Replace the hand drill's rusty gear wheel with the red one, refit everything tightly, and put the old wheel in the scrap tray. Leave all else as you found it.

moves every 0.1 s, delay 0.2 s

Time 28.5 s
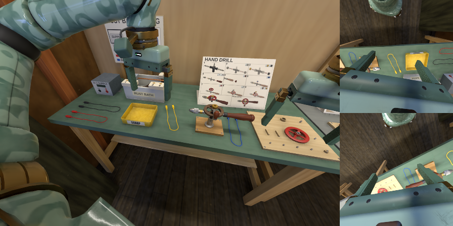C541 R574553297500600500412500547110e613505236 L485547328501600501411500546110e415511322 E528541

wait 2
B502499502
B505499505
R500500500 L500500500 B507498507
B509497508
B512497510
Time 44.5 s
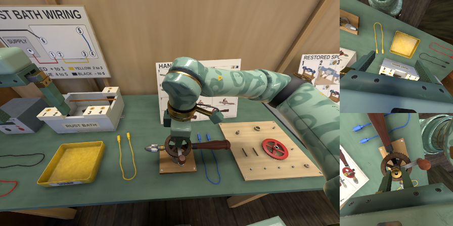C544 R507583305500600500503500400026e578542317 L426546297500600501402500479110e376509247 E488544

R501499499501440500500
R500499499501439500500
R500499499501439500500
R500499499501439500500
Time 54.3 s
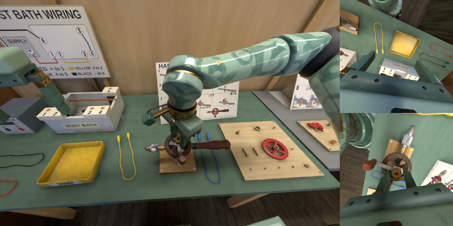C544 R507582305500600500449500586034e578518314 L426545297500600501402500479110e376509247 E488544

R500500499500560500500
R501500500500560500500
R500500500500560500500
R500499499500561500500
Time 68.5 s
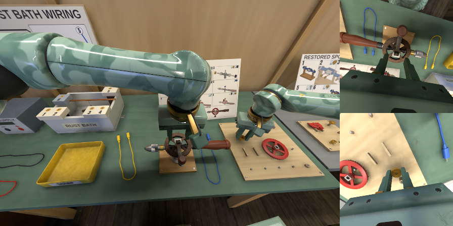C544 R580610326500600500404500526026e629536277 L507578305499599512400500494043e436516291 E488544

R500507499 L500513499
L499511499
R500501500500500500520 L500508499
L500505500
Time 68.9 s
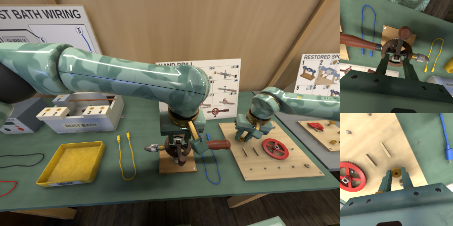C544 R580613326500600500404500526026e629536277 L508583305499599512400500490039e437518292 E488544

hold
hold
R500497499 L500499499500500500476
R500488499
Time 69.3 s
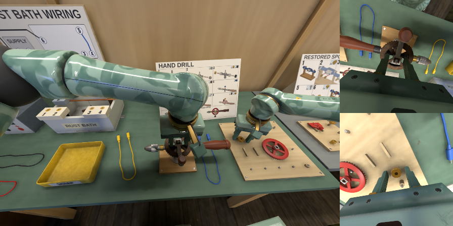C544 R580613326500600500403500526046e629536278 L508586305499599512400500490039e437520292 E488544

R500475500
R500460500
R499450500 L500498500
R495443499500501500500 L500491500
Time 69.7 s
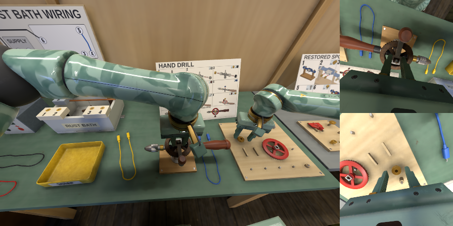C544 R580610326500600500404500526046e630536276 L508586305499599512400500490024e437520292 E488544

R488443497500503500540 L499482500
R473451492500508500540 L499473499
R457464487499512499540 L494468499
R446479484499514499531 L474472497499499500500e474485492
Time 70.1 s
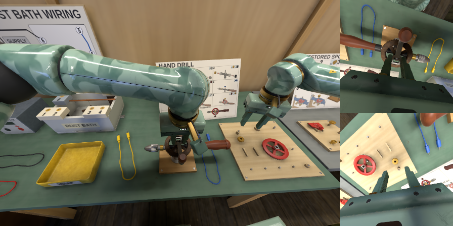C544 R577585325499600501404499528048e630532275 L507582305499599512400500490024e436517291 E488544

R441492483499516500500 L453480495498500500500e456492490
R439498482500516501500 L441488494497500500500e444498486
R438499481500516501500 L436490494496500500500
R439499481500516501500e457487537 L435492493496500501500
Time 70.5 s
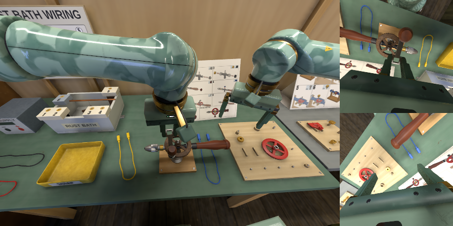C544 R557575320501600500412501547110e621523287 L497571304499599511401500490024e426511288 E488544

R440499481499516501500 L435492493497500501500
R443501482499515502500 L435492492497500501500
R449503484500512502500 L436492493496499501500
R458506486500508501500 L437492493e455512461
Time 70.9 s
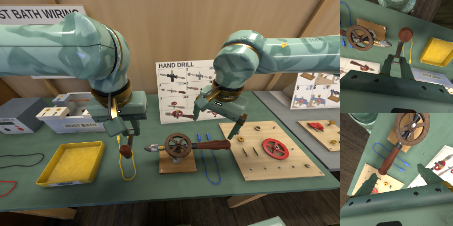C544 R532574312501600500425501566110e603517303 L470567301500600507400501490024e400512277 E488544

R465508489500505501500 L437493493497500500500e461512459
R472509491 L439493493497500500500e467511459
R480509493 L445493494497500501500
R489506496 L458495496497500501500
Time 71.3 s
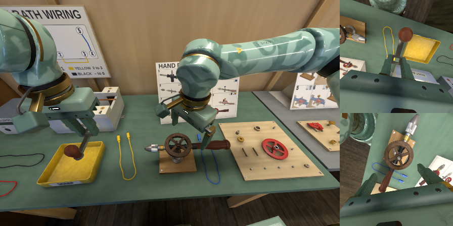C544 R513577306501600500435500576110e585518312 L443564299500600504401501490024e381516260 E488544

R496502498 L472497497
L485498498
hold
hold
